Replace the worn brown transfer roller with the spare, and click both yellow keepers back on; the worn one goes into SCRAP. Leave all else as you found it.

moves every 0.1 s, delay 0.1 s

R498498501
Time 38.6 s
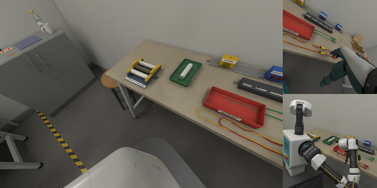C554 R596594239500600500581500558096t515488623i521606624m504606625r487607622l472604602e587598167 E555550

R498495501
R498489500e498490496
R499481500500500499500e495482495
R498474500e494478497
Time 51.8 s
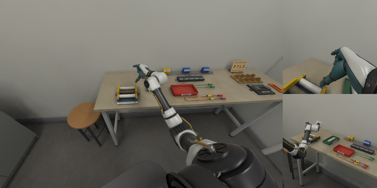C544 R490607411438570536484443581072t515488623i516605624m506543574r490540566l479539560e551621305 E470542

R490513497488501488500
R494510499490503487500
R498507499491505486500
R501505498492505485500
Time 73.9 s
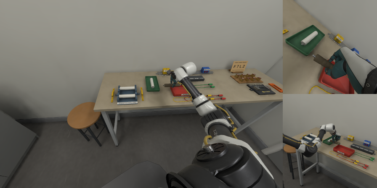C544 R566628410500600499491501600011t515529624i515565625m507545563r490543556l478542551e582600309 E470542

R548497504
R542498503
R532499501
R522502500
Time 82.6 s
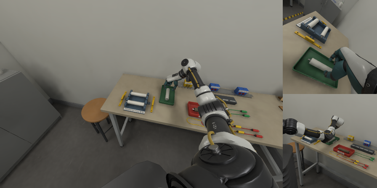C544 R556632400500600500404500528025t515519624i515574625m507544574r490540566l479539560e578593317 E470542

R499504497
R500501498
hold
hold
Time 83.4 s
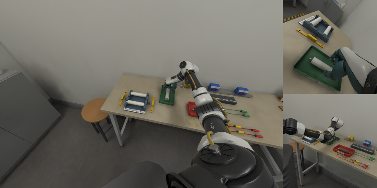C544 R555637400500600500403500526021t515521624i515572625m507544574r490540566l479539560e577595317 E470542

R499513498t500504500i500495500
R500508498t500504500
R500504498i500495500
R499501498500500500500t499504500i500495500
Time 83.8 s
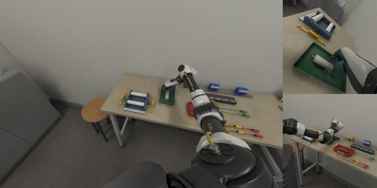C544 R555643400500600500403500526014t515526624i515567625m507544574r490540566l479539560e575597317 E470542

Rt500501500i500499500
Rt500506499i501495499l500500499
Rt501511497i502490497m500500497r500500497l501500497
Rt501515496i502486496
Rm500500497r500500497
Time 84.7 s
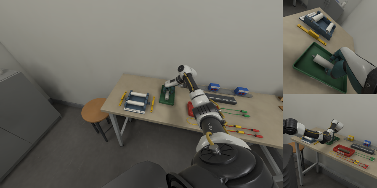C544 R555643400500600500403500526011t515528624i515564626m507544569r491540561l480539555e574597317 E470542

R500480498
R499482498t502514496m500500497r499501498l500501498
R499487498
R499491499m500500497r499501499l500501499
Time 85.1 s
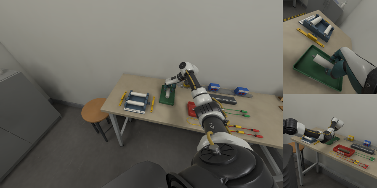C544 R555637400500600500403500526011t515528624i515564626m507544566r491540558l479539553e576595317 E470542

hold
R500497498m500501498r500501499l500501499
hold
hold
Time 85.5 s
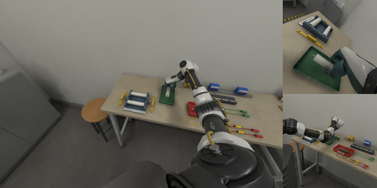C544 R555635400500600500403500526011t516528624i515564626m507544563r490541557l479540552e576594318 E470542

R498489498500502500500t501514496r500501499l500501499
R496482497500505500500
R490482496500511500500
R483487494500516500500
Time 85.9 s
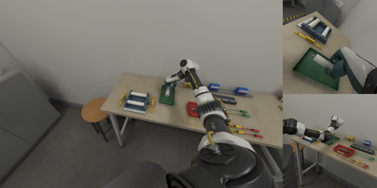C544 R554632400500600500404500529011t516528624i515564626m507545562r490542556l478542551e578594317 E470542

R478492492500518500500
R477496491500518500500
R476498492500519500500
R476498492501519500500
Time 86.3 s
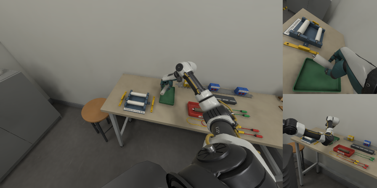C544 R546628398500600500415500553011t516528624i515564626m507545562r490542556l478542551e584596311 E470542

R477498492501519500500
R478498492500518501500
R477498493500518501500
R476498493500519500500
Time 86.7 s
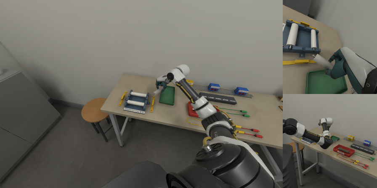C544 R536628395500600500433500574011t516528624i515564626m507545562r490542556l478542551e583602307 E470542

R476498492500519500500
R476498492500519500500
R477498493500518499500
R477498493500518499500
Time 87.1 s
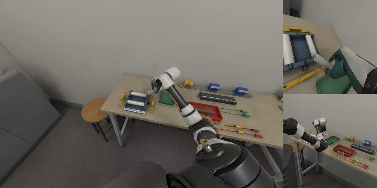C544 R526628392499600500457499590011t516528624i515564626m507545562r490542556l478542551e569614305 E470542

R477498492500518499500
R477498492500518500500
R477498493500518500500
R477498493500519499500
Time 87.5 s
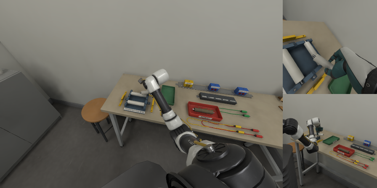C544 R515628389499600500487500599011t516528624i515564626m507545562r490542556l478542551e542624302 E470542

R478498492500518499500
R477498492500517499500
R477498493500514499500
R477499492500510499500
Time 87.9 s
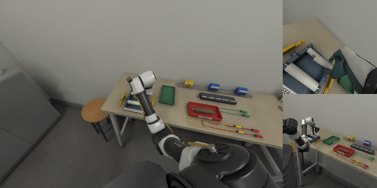C544 R507628386500600500510500599011t516528624i515564626m507545562r490542556l478542551e526625300 E470542

R479500493500505500500
R480503493
R486508495
R493511497
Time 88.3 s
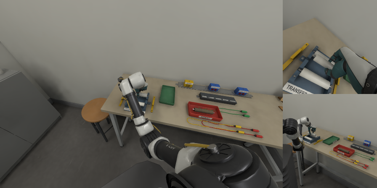C544 R496630384500600500520500598011t516528624i515564626m507545562r490542556l478542551e513624295 E470542

R498509498
R500505498
R500501499
R499499499
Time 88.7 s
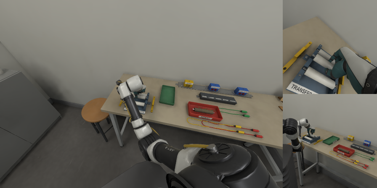C544 R496634383500600500520500598011t516528624i515564626m507545562r490542556l478542551e514625294 E470542

hold
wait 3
R500498499
R501498499
hold
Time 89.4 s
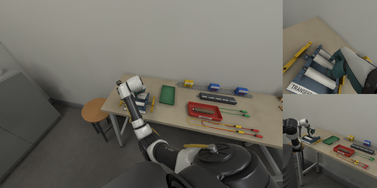C544 R496634383500600500520500598011t516528624i515564626m507545562r490542556l478542551e514625294 E470542

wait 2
R501498499
R502500500
R501504500500501500500
R500507499
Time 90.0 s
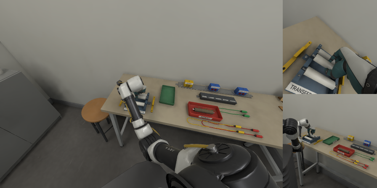C544 R496635384500600500520500598011t516528624i515564626m507545562r490542556l478542551e515626294 E470542

R500508498t500514496i503485495r500501500
R500508498
R500506499
R499503499
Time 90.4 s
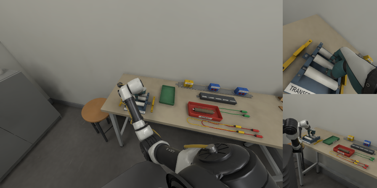C544 R496639384500600500520500598012t515528624i516564625m507545562r490543556l478542551e515627292 E470542

hold
hold
hold
hold
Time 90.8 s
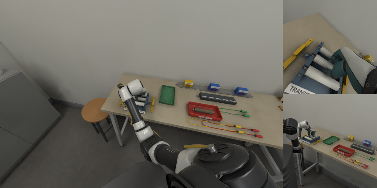C544 R496640384500600500521501598012t515528624i516564625m507545562r490543556l478542550e515627292 E470542

R501497498
hold
R501498499
hold
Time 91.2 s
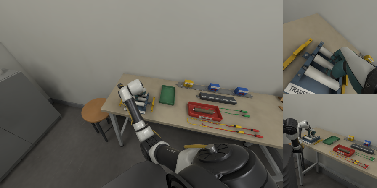C544 R497640383500600500521500598012t515528624i516564625m507545562r490543556l478542550e516627292 E470542

hold
R499499499t501511498i501490497
Rt500504499i500496499
Rt500499500i500501500
Rt500497500i500503500
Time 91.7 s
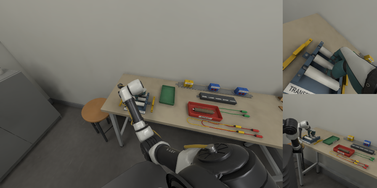C544 R497640384500600500521500598013t515527624i516564625m507545562r490543556l478542550e516627292 E470542

hold
R500498499
R500493499i500502500
R500488499
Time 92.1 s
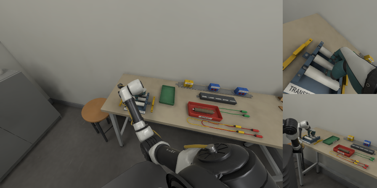C544 R497640384500600500520500598016t515524624i516566625m507545562r490543556l478542550e516627292 E470542

R500487499i500502500m500499503r500499502l500499502
R500490498m500498507r500497504l500499503
R500492498m500498508r500498506l501498506
R499494498m499499507r500499504l501499503
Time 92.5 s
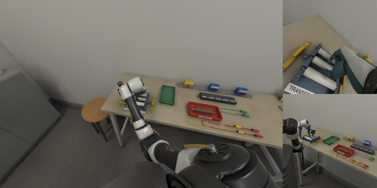C544 R497636384500600500520500598017t515524624i516568625m507544565r490542558l478541552e515626293 E470542

R499496499m499500505
Rm500500502r500500502l500500502
Ri499500500m500501502
Rr500500502
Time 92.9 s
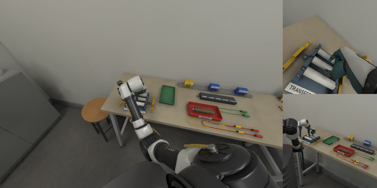C544 R497635384500600500520500598017t515524624i516569625m506543573r490540563l478540556e515626294 E470542

R499497499t500494500i500507500r500500502l500500502
R496490499t500484500i500517500m500500501r500500502
R489484501r500500502
R475485504
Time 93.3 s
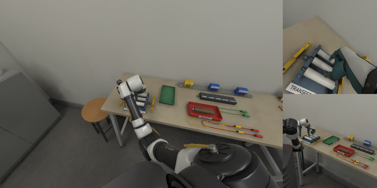C544 R495633384500600500520500598032t515515625i515580625m506543574r490540565l478540559e514625294 E470542

R461490507l501499501
R453495509
R453498509
R461503507501500500500
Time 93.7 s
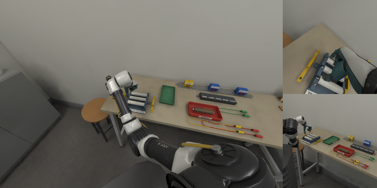C544 R479630388500600499520501598041t515508624i515586625m506543574r490540566l479539560e502618297 E470542

R472508504
R484513502
R493514500
R498511499
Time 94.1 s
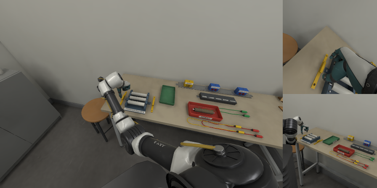C544 R468634390500600500521500598042t515508624i515586625m506543574r490540566l479539560e495613297 E470542

R499505499
R500502499
hold
hold
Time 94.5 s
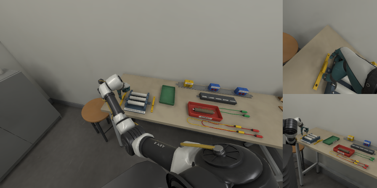C544 R468637390500600500520500598042t515508624i515586625m506543574r490540566l479539560e495614297 E470542

hold
R499504498500501500500t500505500i500494500
R499510498
R499511498t500505500
R500508499t500504500i500495500
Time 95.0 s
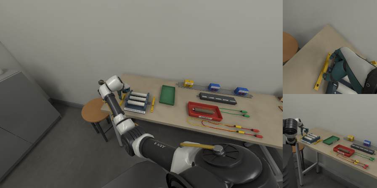C544 R468640390500600500521500598036t515511624i515581625m506543574r490540566l479539560e496614296 E470542

R500505499i500495500
R500503498t500503500i500495500
Rt500499500i500499500
Rt500505500i500495500m500500499r500500499l500500499
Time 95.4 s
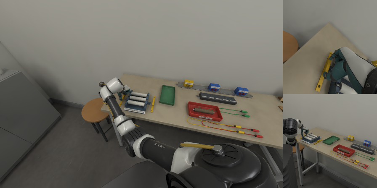C544 R468643390500600500521500598031t515514624i515577625m506543574r490540566l479539560e496615296 E470542

R499499499t501511499i501490499m500500497r500500497l500500498
Rt501515498i502487498l501500497
Rm500500497r500500497
Rt501516497i502485497m500500497r500500497l501501497
Ri501485497m500500497
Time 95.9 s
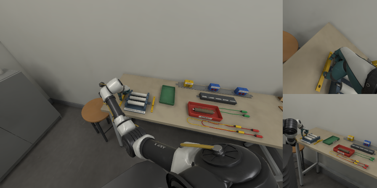C544 R468643390500600500521500598029t515516624i516576625m506543571r490540563l479539557e496615296 E470542

R500497499m500500497r500500497l500500498
R500489499t501515498m500500497r500500497l500500498
R500479499
R500471498m500500497r500501497l500501498
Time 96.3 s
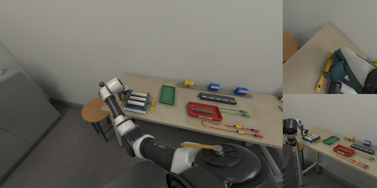C544 R468641390500600500521500598029t515516624i515575625m506543567r491540559l479539554e496614296 E470542

R502467498
R509472497500501500500
R517480496t501516498m500501498r499501499l500501499
R523491494
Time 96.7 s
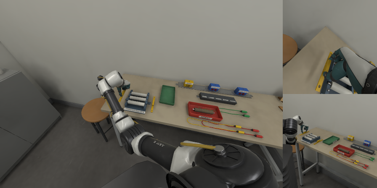C544 R470630389500600500522500598029t515516624i515575625m506543565r491541557l479540552e495613298 E470542

R524497494
R518503495m500501499r500501499l500501499
R509505497
R503506498
